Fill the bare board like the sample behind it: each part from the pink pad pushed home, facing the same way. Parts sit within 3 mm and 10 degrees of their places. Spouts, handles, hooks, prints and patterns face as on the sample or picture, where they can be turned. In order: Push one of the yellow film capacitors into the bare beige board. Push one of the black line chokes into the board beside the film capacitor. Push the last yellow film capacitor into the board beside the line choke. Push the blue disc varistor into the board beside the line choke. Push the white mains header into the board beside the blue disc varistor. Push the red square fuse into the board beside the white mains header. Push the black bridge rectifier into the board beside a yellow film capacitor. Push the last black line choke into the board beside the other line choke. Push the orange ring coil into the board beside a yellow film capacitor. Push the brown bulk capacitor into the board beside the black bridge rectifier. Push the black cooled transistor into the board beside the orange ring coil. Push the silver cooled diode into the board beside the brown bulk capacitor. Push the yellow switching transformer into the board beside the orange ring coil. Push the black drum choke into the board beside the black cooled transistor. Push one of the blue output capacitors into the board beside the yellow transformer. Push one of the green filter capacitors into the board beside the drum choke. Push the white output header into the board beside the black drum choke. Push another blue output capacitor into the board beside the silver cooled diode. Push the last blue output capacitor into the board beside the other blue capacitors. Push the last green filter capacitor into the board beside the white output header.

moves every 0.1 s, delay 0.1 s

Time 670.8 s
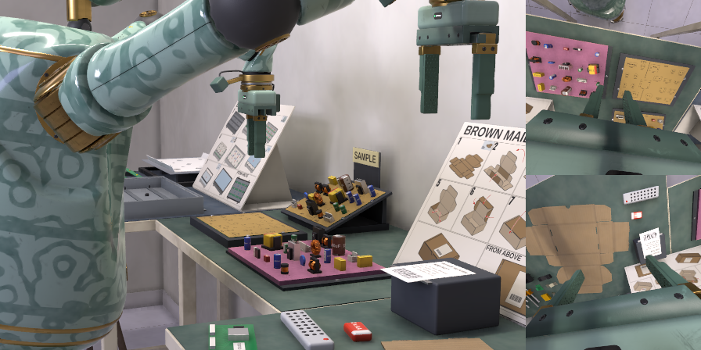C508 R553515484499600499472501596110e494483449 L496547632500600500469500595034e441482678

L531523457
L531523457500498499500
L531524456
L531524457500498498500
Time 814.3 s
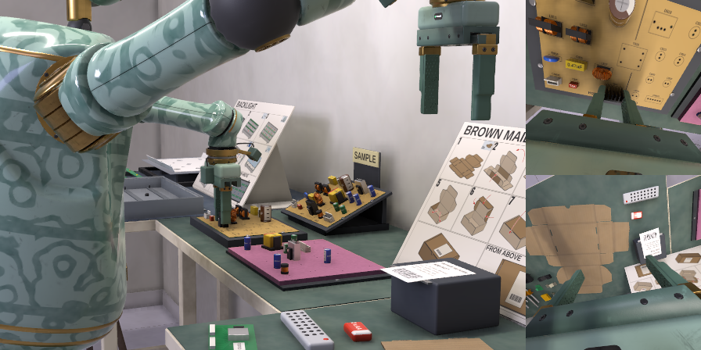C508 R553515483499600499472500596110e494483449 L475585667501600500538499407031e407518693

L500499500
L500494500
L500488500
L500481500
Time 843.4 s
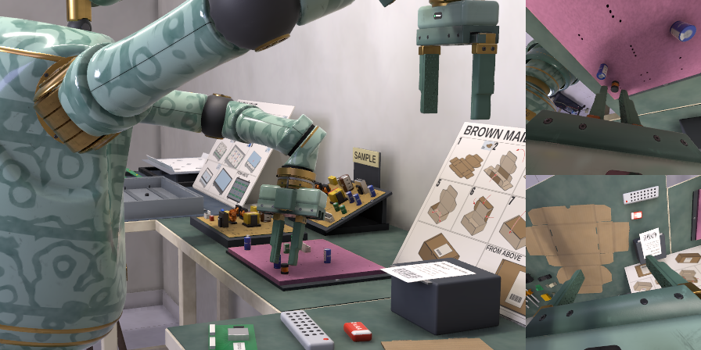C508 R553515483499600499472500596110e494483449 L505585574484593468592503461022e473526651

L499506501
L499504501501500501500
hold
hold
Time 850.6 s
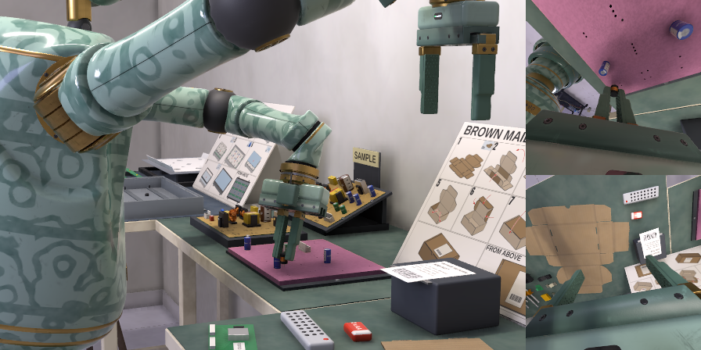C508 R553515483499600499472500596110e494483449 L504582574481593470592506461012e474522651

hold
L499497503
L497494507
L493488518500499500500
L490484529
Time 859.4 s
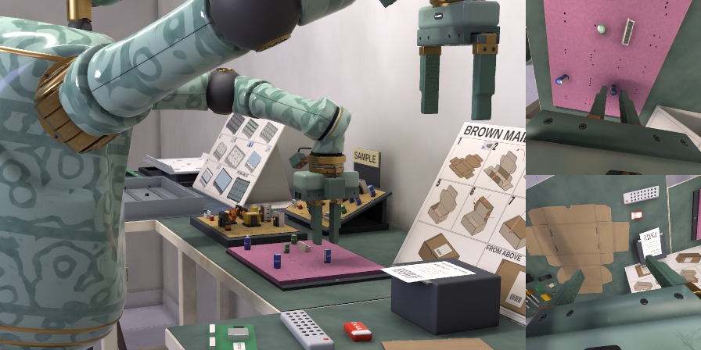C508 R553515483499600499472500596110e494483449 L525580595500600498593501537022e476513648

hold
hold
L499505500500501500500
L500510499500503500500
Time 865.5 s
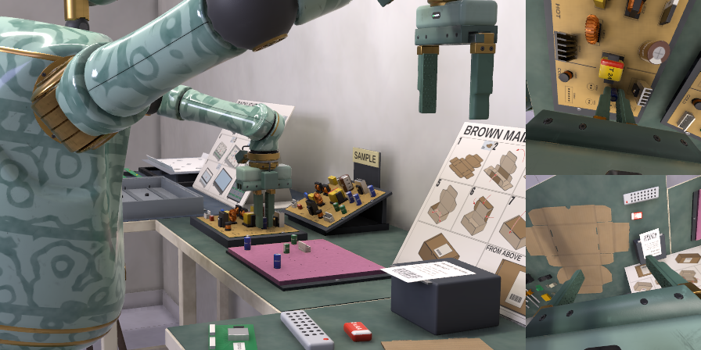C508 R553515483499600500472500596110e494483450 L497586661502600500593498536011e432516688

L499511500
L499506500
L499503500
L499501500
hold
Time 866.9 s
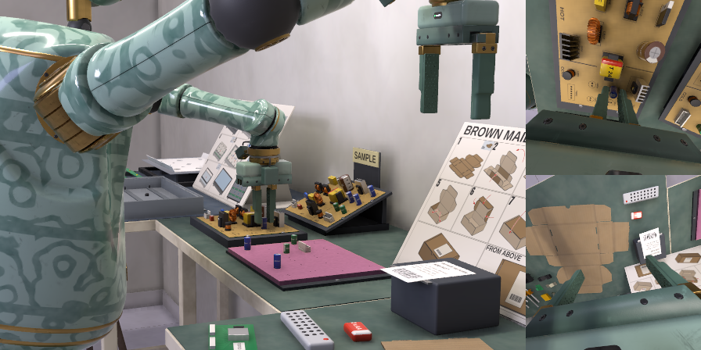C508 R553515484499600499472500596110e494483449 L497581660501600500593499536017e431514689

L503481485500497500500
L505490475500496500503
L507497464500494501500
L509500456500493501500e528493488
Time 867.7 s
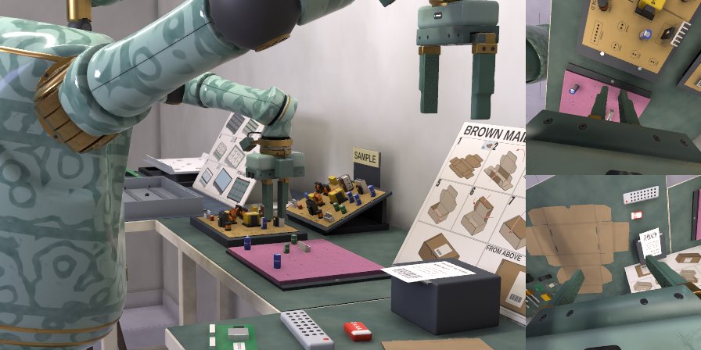C508 R553515484499600499472500596110e494483450 L504576631500600499585500552020e451509679

L509509456500493499500
L508515461500494500500
L506515471499495500500
L503510483
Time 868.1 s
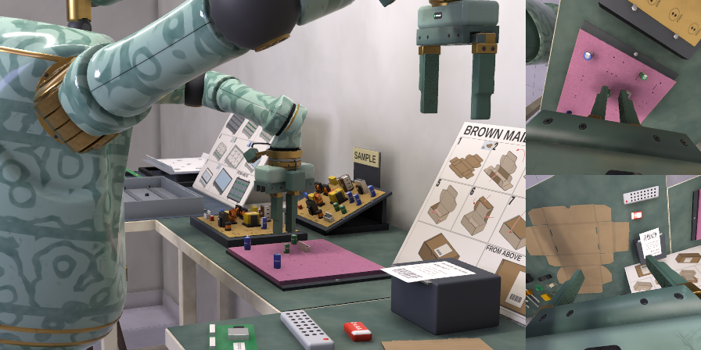C508 R553515483499600499472500596110e494483450 L507581615500600499581500559020e460510671

L501505492
hold
L500500500500500500500
hold
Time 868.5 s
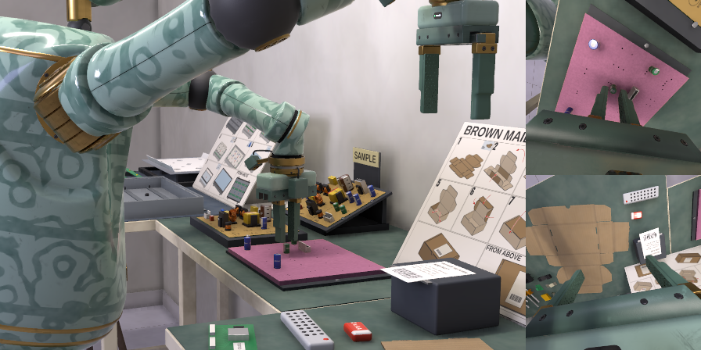C508 R553515484499600499472500596110e494483450 L508583612501600499580500560020e463511668

L499500500
L499504499499501501500
L499508499498501503500
L499509499497501503500
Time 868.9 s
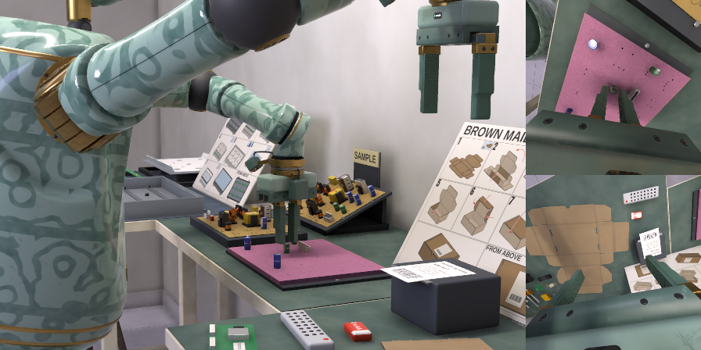C508 R553515483499600499472500596110e494483449 L507585612499600497580503560020e463513668

L499509499498500503500
L499506500498500502500
L499504500
hold
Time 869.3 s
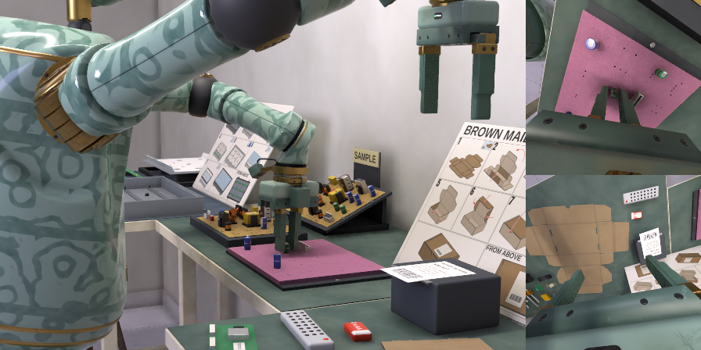C508 R553515483499600499472500596110e494483449 L507587612496600494580507559020e463515668

hold
L500499500500500500480
hold
hold
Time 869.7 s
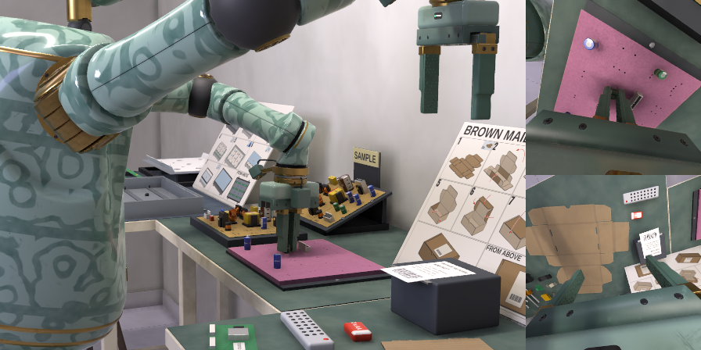C508 R553515484499600499472500596110e494483449 L508588612496600495580507559010e463515668

hold
hold
L499498499
L499496499
L499493499
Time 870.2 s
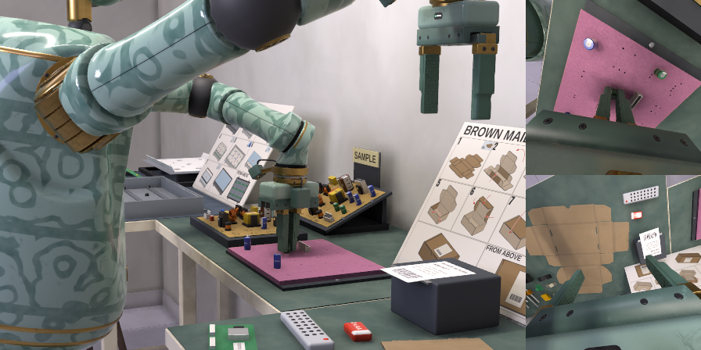C508 R553515484499600499472500596110e494483449 L508588612496600495580506559010e463515668

L498491499
hold
hold
hold
L499490499
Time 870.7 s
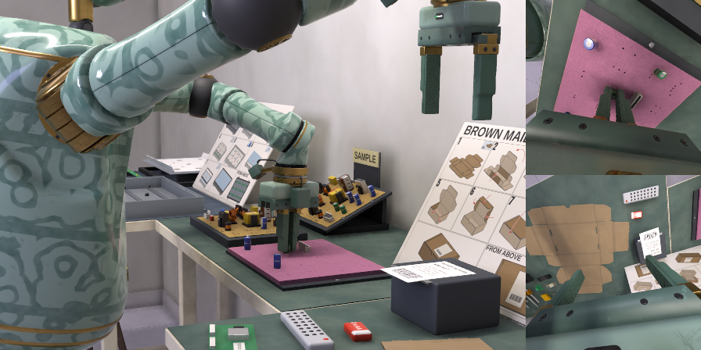C508 R554515484499600499472500596110e494483449 L508587612496600495580506559010e463515668

L499488499
L498487499
hold
L498486499
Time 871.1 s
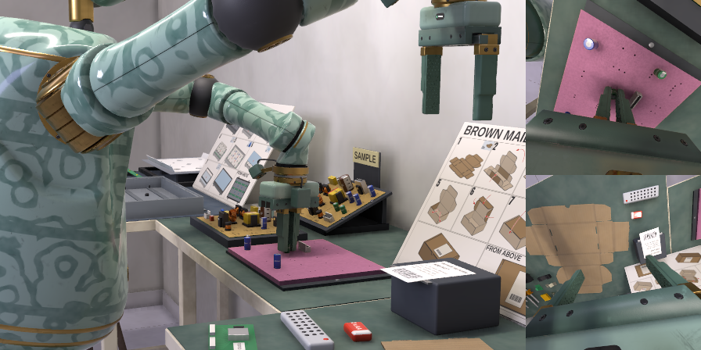C508 R554515484499600499472500596110e494483449 L508587612496600495580506559010e463515668

hold
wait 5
L499486499
hold
L498486498500500501500
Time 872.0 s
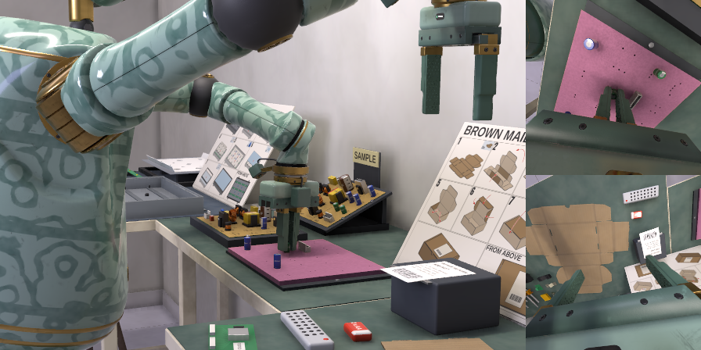C508 R554515484499600499472500596110e494483449 L508587612496600495580507559010e463515668

hold
hold
hold
L498486499
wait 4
L498486498
hold
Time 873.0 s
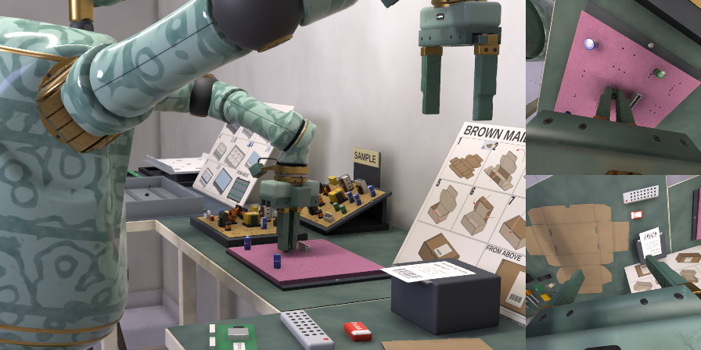C508 R554515484499600499472500596110e494483449 L508587612495600495580506559010e463514668

hold
hold
L498486498
hold
hold
L498486498
hold
hold
L498486498
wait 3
L498486498
hold
hold
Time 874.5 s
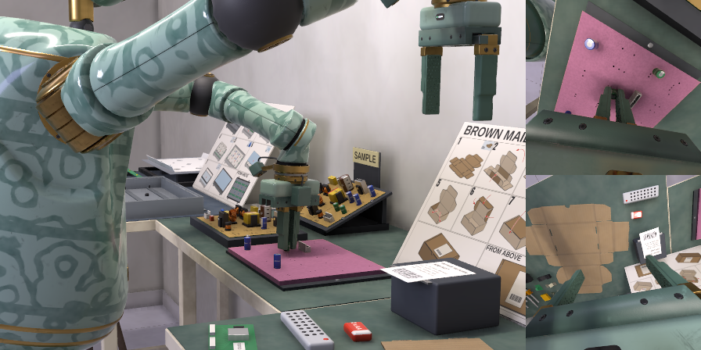C508 R554515484499600499472500596110e494483450 L508585612495600495580507559010e463513668

L499496501
hold
hold
hold
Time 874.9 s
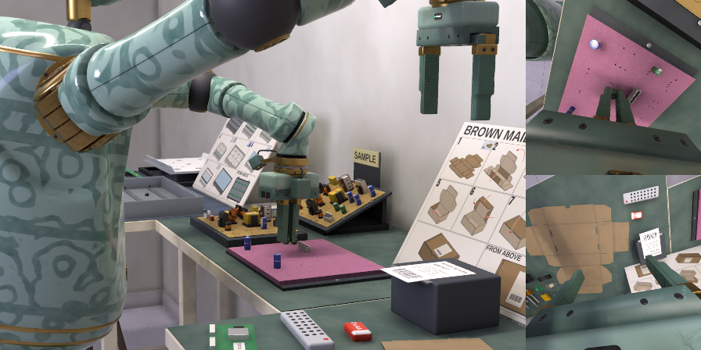C508 R553515484499600499472500596110e494483449 L507583612495600495580507559010e463512668

hold
hold
L500499500
L499498500
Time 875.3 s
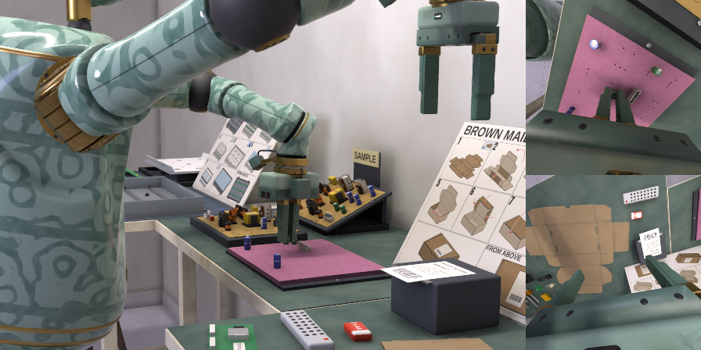C508 R553515484499600499472500596110e494483449 L507583612495600495580507559010e463512668

hold
hold
hold
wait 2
L498496502500503500500
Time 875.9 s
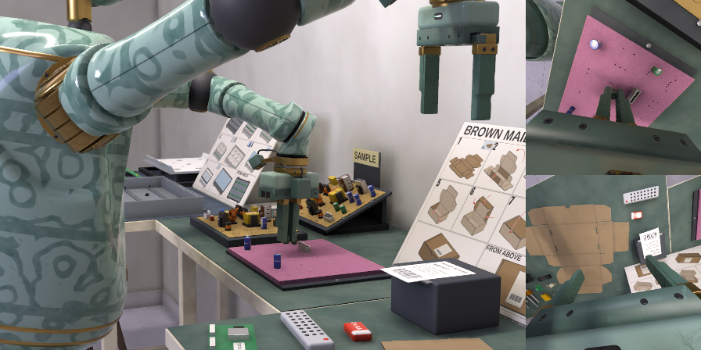C508 R553515483499600499472500596110e494483449 L507583612495600495580507559010e463512668

L496493507500507500500
L492488517500516499500
L488484528501527499500
L483483538501537499500
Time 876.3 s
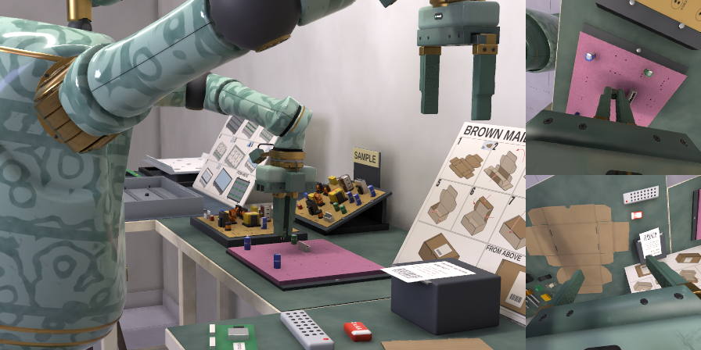C508 R553515483499600499472500596110e494483450 L504578619496600496592505539010e458511673

L481486543501542499500
L480492545500544499500
L480500546500545499500
L480508545500545498500
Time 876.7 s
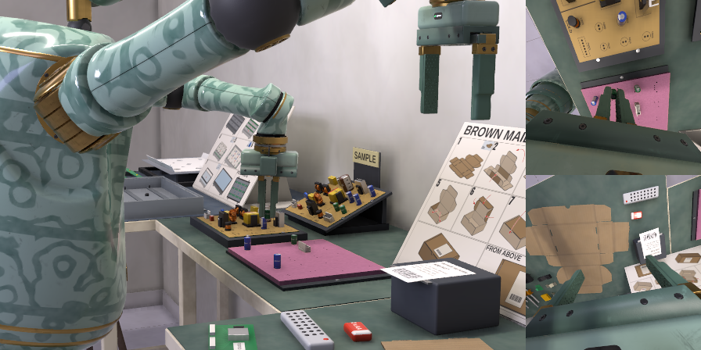C508 R553515483499600499472500596110e494483449 L497575635497600499599503485010e447512681

L480513544500544498500
L482514539499540498500
L485514532499533499500
L491510521500522499500
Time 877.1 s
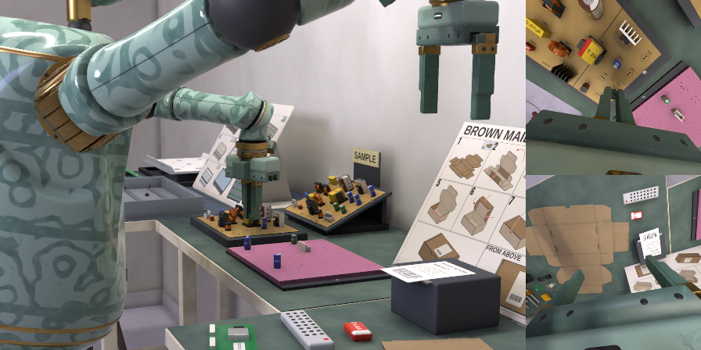C508 R553515484499600499472500596110e494483449 L490580653500600500573499432010e429518689

L495506511500512499500
L498502504500506500500
hold
hold
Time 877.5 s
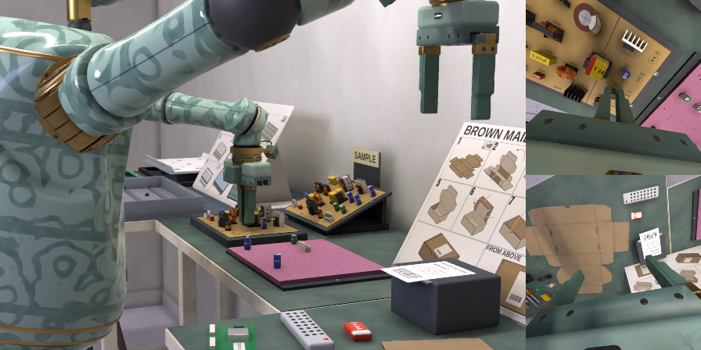C508 R553515484499600499472500596110e494483449 L488583657501600500561499420010e424519690

hold
L499502500
L499504500
L499504500
L500504500
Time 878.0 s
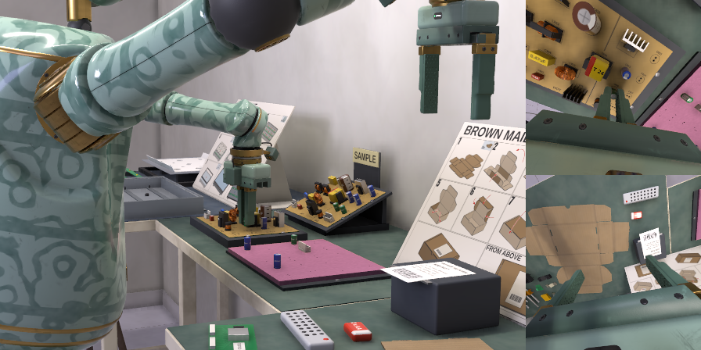C508 R553515484499600499472500596110e494483449 L488584658501600500561499421010e424520690

L500505500
L500506500500500499500
L500508500
L500509500
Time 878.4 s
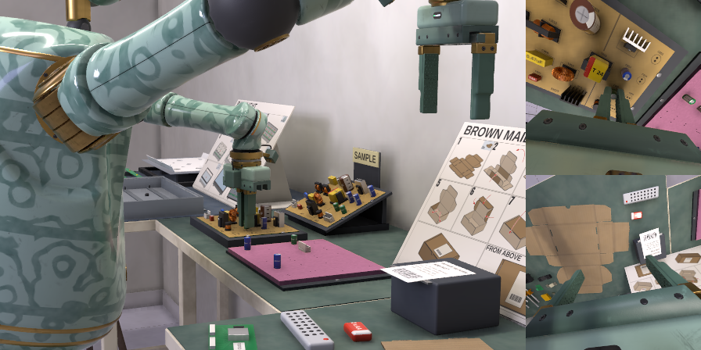C508 R553515483499600499472500596110e494483450 L488585657502600500561499420010e423521690

hold
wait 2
L500509500
L500510500
L500507500
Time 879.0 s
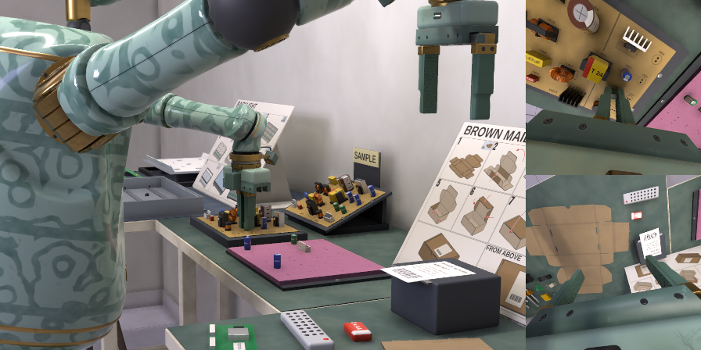C508 R553515483499600499472500596110e494483450 L488586657502600500561499420010e423521690

L500502500
L500501500
L500500500500500500510
L500500500500500500506
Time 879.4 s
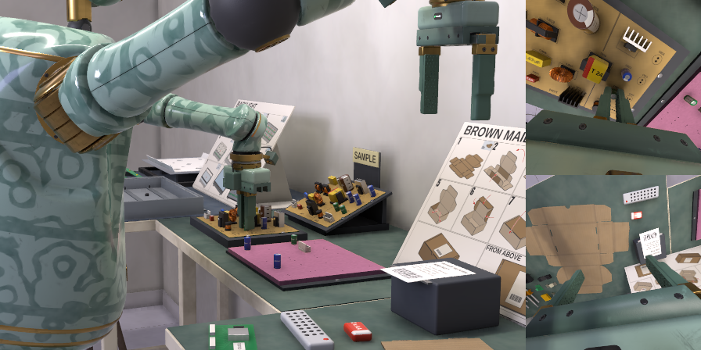C508 R553515484499600499472500596110e494483450 L488586657501600500561499420010e423521690

L500499500
L500493500e499494501
L499487500e499491501
L499480500
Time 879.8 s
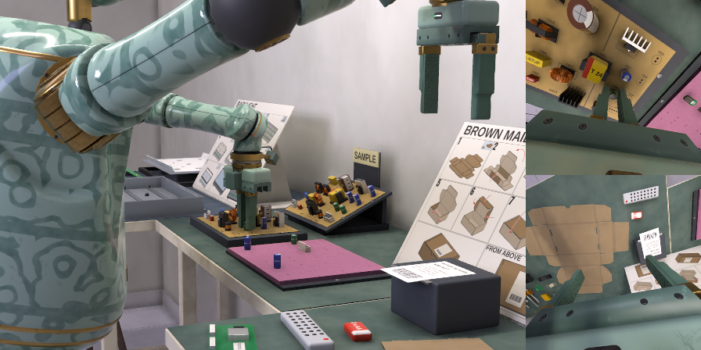C508 R553515484499600499472500596110e494483449 L488584657501600500561499420016e424519690

L501476498
L506481491500502500500
L512490483500503500526
L520497472500505500500
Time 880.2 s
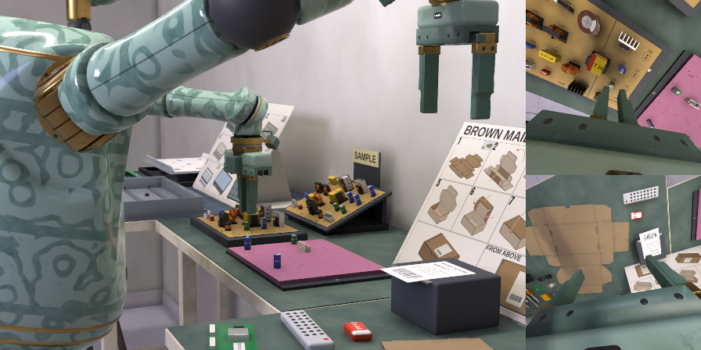C508 R553515484499600499472500596110e494483449 L489577656501600500560499420016e425516690

L527499462500507500500
L531500456500509500500
L532499454500509500500
L532500454500509500500
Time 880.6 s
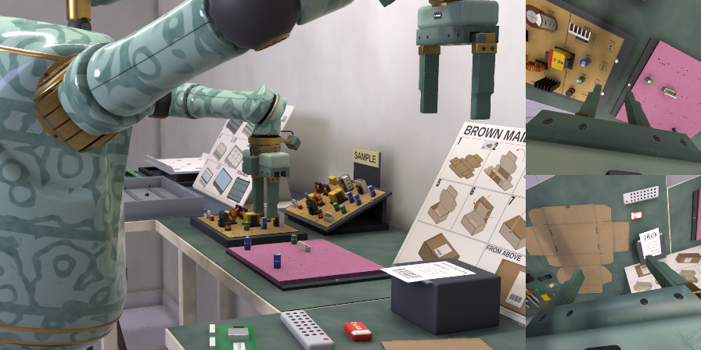C508 R553515483499600499472500596110e494483449 L501576639501600499550499414042e446518682

L531503455500508499500
L527510460499507499500
L522515468499506500500
L514515481500504500500
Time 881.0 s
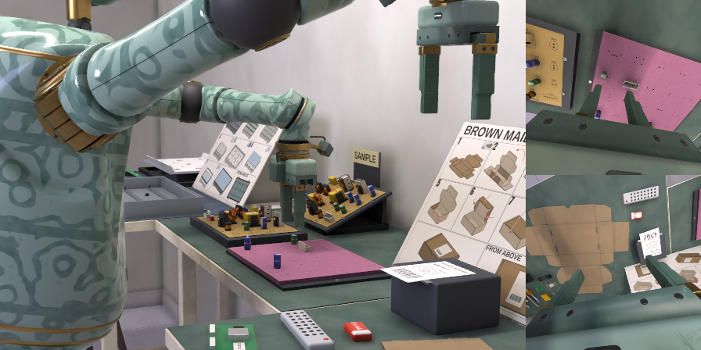C508 R553515483499600499472500596110e494483449 L512578623501600499541499409042e458520672

L507512490500502499500
L502507497
hold
hold
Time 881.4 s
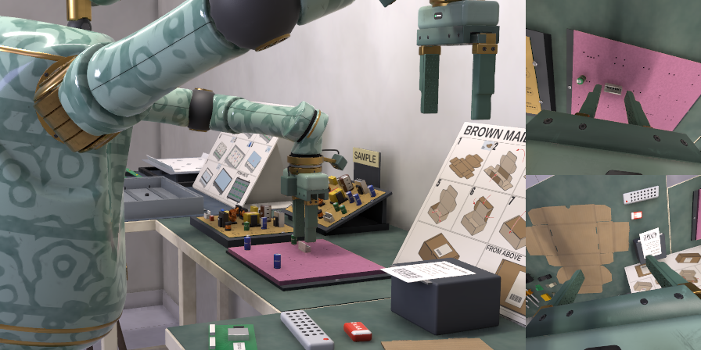C508 R553515484499600499472500596110e494483449 L516583617501600499538499407042e463523666

hold
L499504500
L500508500
L500510500
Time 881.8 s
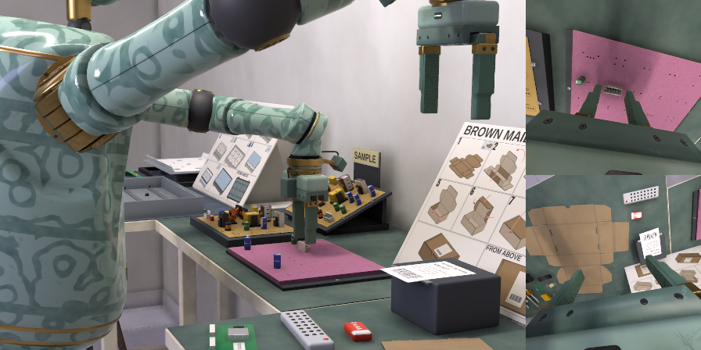C508 R553515483499600499472500596110e494483449 L516584617501600499538499407042e463524667

L500508500
L499506500
L499504500
hold
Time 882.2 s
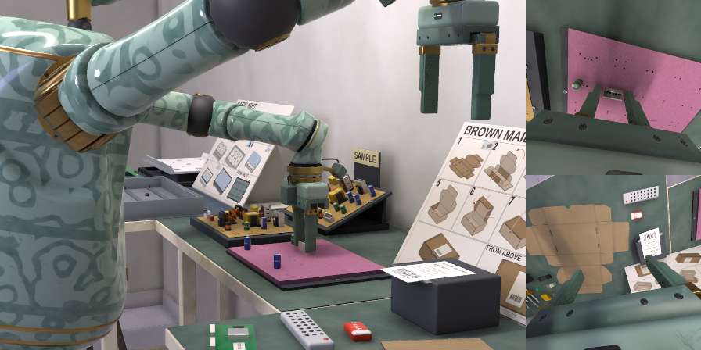C508 R553515483499600499472500596110e494483449 L516588617501600499538499407042e463526666

hold
L500499500500500500460
L500499500500500500460
L500499500500500500464
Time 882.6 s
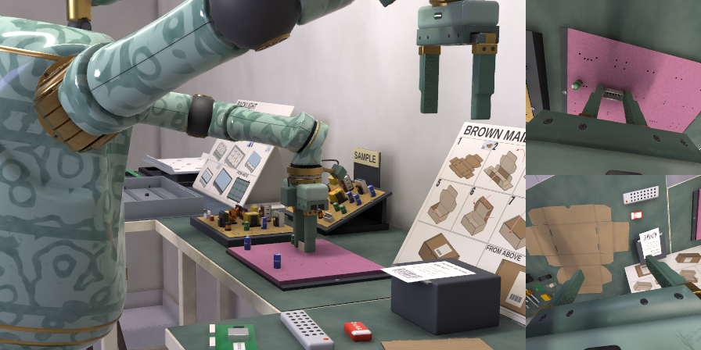C508 R553515483499600499472500596110e494483449 L517588617501600499538499407032e463526666

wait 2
L499498500
L499496500
L499494500
L499494500
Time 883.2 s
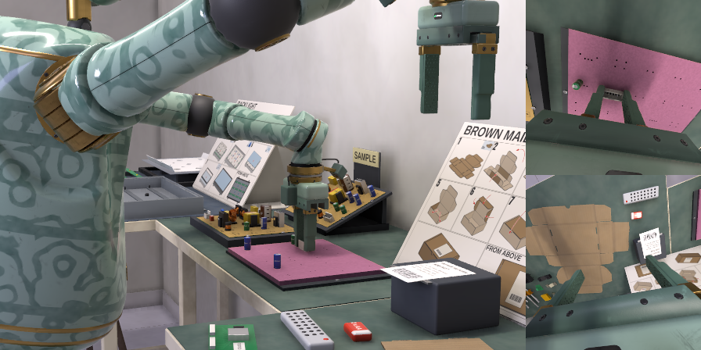C508 R553515483499600499472500596110e494483449 L517587617501600499538499407032e463526666

hold
L500498500
hold
hold
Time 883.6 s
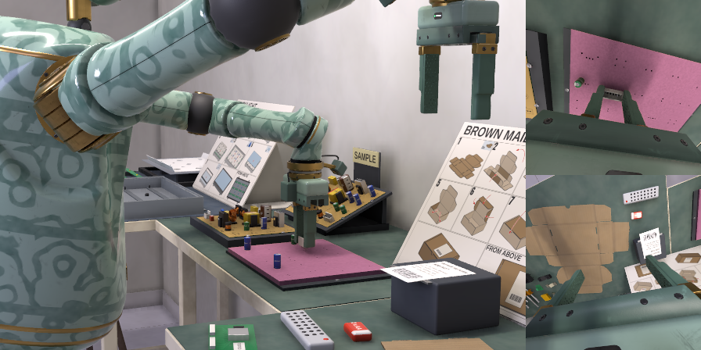C508 R553515484499600499472500596110e494483449 L517586617501600499538499407032e463525666

L498497501500496500500
L495493504500490500500
L491488508500479500500
L487483511501468500500
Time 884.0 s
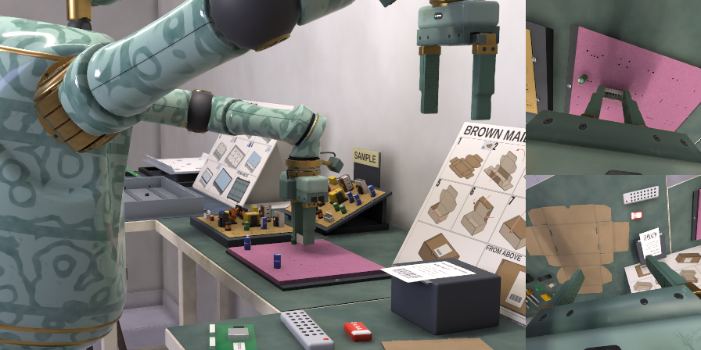C508 R553515483499600499472500596110e494483449 L515583619501600499552499414032e461522668

L484480514501460500500
L482481515500456500500
L481486516500453500500
L480491516500452501500
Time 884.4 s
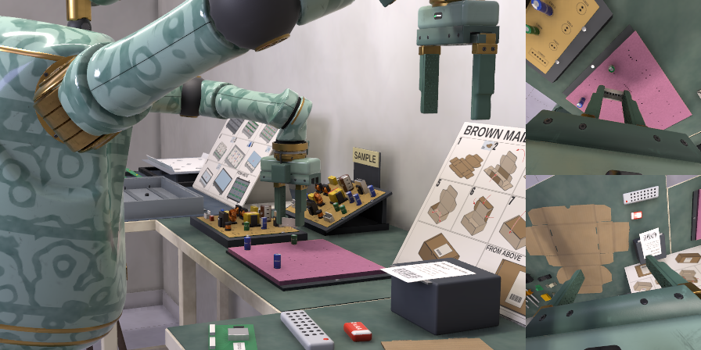C508 R553515483499600499472500596110e494483449 L509576624501600500588498453032e457516673

L481495516500453501500
L481498516500453500500
L481500516500453500500
L481500516500452500500
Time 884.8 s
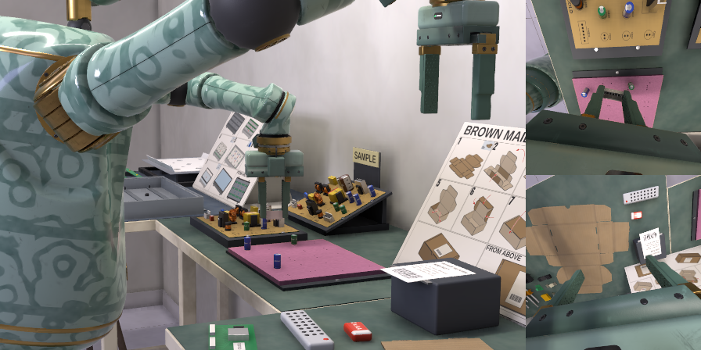C508 R553515483499600499472500596110e494483449 L501575631501600500598499520032e449510680

L481500516500452500500e480488511
L481500516500453500500
L482501516500453500500
L482505516500453500500
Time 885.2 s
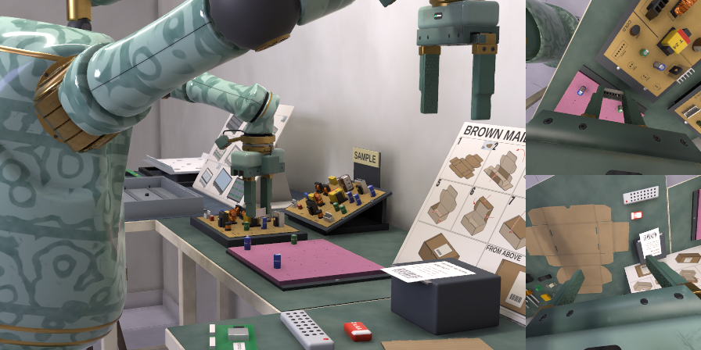C508 R553515483499600499472500596110e494483449 L492575639501600500555500583032e438505686

L481509516500452500500
L481513516500453500500
L483515515500456500500
L485514513500462500500
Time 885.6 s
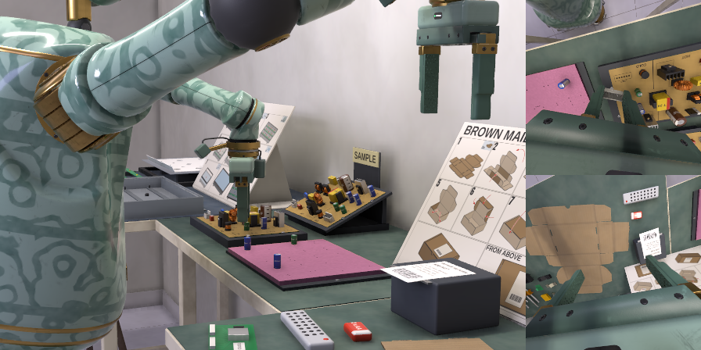C508 R553515484499600499472500596110e494483449 L485580645501600499491501600032e429506689

L489510509500472500500
L493506506500482500500
L496503503500492500500
hold
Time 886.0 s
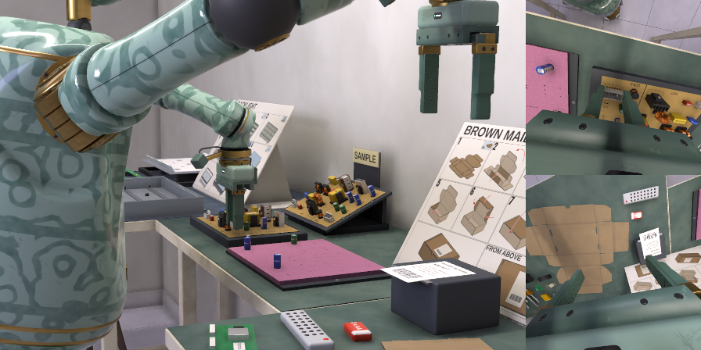C508 R553515483499600499472500596110e494483449 L482583648501600499463501593032e425508690

hold
L500499499500500499500
hold
L500499500500500500500
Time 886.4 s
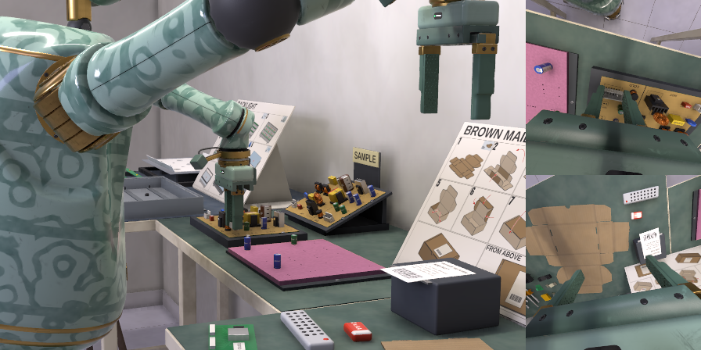C508 R553515484499600499472500596110e494483449 L481583648501600499463501593032e425508690

hold
hold
L500502499
L500504499499500501500
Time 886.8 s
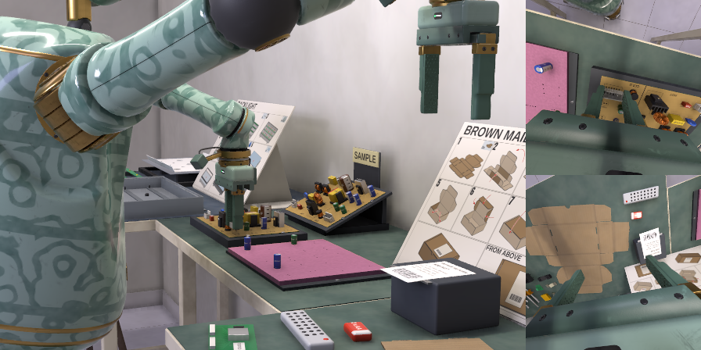C508 R553515484499600499472500596110e494483449 L482584648501600499463501593032e426508690

L499504499
L499504500
L500506500
L500507500
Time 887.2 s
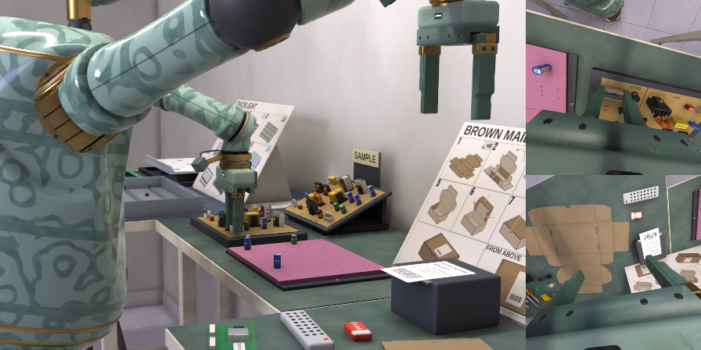C508 R553515483499600499472500596110e494483449 L482585648500600498463502593032e426509690

L500508500
L499510501
hold
L499508501
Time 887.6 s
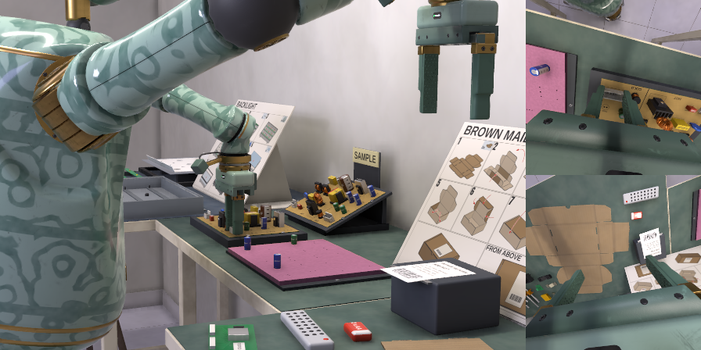C508 R553515483499600499472500596110e494483449 L482586648501600498463502593032e426509690

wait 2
L500509500
L500511500
L500507500
L499502501
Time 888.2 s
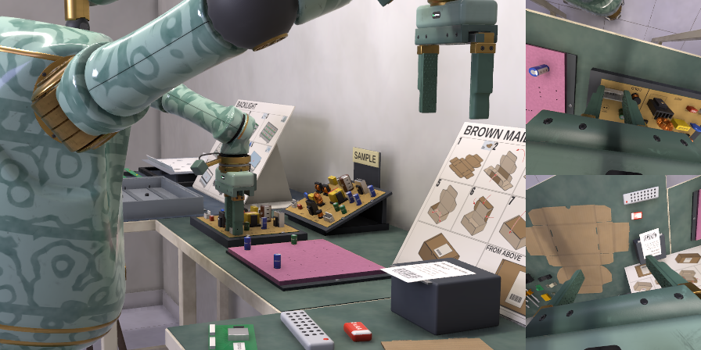C508 R553515483499600499472500596110e494483449 L482586648501600499463501593032e426509690

L500501500
L500500500500500500510
L500500500500500500506
hold
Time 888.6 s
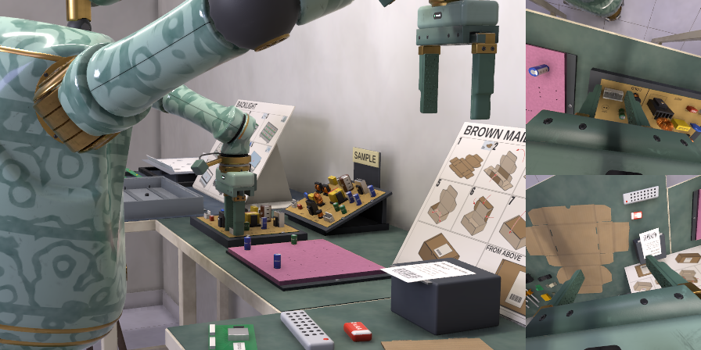C508 R553515483499600499472500596110e494483449 L482586648500600499463501593038e426509690

L500497500
L499493500
L499487500
L500483499
